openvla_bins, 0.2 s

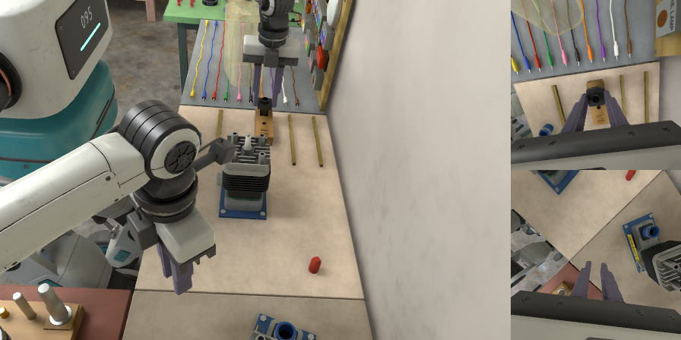R -112 153 552, -8 70 71, 61 59 -52, 22. L 25 -181 999, -8 71 70, 100 6 5, 37. Base. Camera 644, 8 -71 -70

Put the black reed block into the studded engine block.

128 128 128 128 128 128 43 126 123 101 128 128 128 50 128 128 128
